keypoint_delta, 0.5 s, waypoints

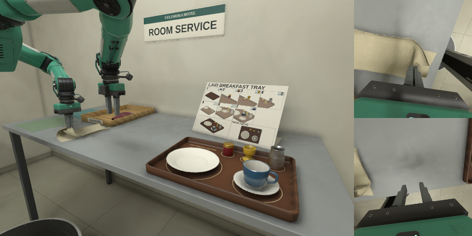R -272 173 770, -1 100 1, 86 1 -51, 35. L -548 281 901, -2 100 -4, -50 -4 -86, 2. Base. Camera 335, 0 25 97, 100 0 0

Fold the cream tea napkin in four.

R501500499498499501498499501 L485520475502500504498500496 B500500500
